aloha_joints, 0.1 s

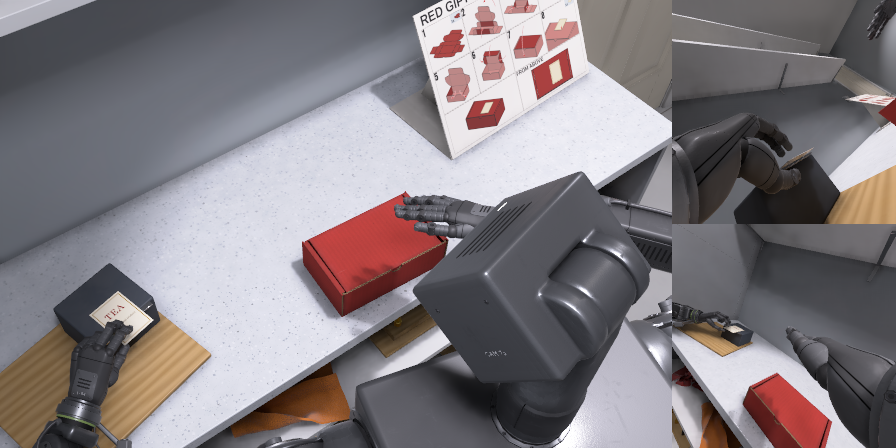R joints 24 66 -42 128 69 -30 16, 430 -125 1074, 7 49 -87, 76 54 36, 23, tips 46 87 62, 22 119 83, 4 126 89, -14 122 82, -33 103 71. L joints 9 26 10 52 -40 69 61, 531 349 937, 75 -53 -41, -33 23 -91, 24, tips 13 -21 104, 20 -58 105, 5 -58 105, -8 -34 56, -18 -33 50. Torso joints 855. Base. Camera -155 261 2021, 57 -22 -79, -35 -94 1
[0.161, 0.460, 0.181, 0.907, -0.702, 1.199, 1.063, 0.30, 0.013, -0.021, 0.104, 0.020, -0.058, 0.105, 0.005, -0.058, 0.105, -0.008, -0.034, 0.056, -0.018, -0.033, 0.050, 0.416, 1.153, -0.733, 2.239, 1.201, -0.524, 0.279, 0.29, 0.046, 0.087, 0.062, 0.022, 0.119, 0.083, 0.004, 0.126, 0.089, -0.014, 0.122, 0.082, -0.033, 0.103, 0.071, 0.855, 0.000, 0.000, 0.000]

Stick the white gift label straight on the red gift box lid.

[0.161, 0.460, 0.181, 0.908, -0.702, 1.199, 1.064, 0.23, 0.013, -0.024, 0.104, 0.020, -0.054, 0.105, 0.005, -0.054, 0.105, -0.009, -0.034, 0.056, -0.018, -0.033, 0.050, 0.416, 1.153, -0.733, 2.240, 1.199, -0.523, 0.279, 0.29, 0.046, 0.087, 0.062, 0.023, 0.121, 0.080, 0.004, 0.127, 0.087, -0.015, 0.121, 0.082, -0.033, 0.103, 0.072, 0.855, 0.000, 0.000, 0.000]
